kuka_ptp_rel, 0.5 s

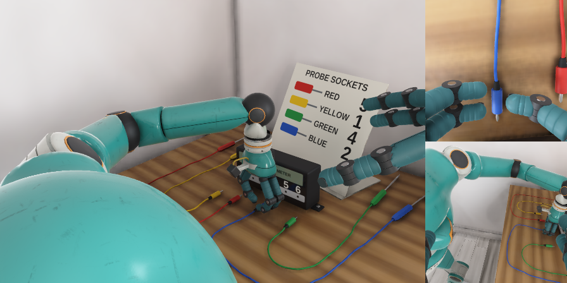R joints 81 47 3 122 124 -87 72, 331 -59 354, -24 87 -42, 94 32 13, 126, tips 0 -75 146, 12 74 147, -12 74 147. L joints 70 71 -36 103 80 -99 -48, 504 309 15, -1 0 -100, 3 100 0, 17, tips 0 18 129, 12 -17 131, -12 -17 131. Torso joints 387. Camera -27 -306 545, 51 76 -41, 81 -58 -6

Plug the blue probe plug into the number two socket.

R: PTP_REL {A1 0.05, A2 -0.02, A3 -0.08, A4 -0.08, A5 -0.04, A6 0.00, A7 -0.03}
L: PTP_REL {A1 -1.35, A2 -0.67, A3 -0.73, A4 -0.49, A5 -1.43, A6 1.65, A7 -0.44}
L: GRIP(17.6)
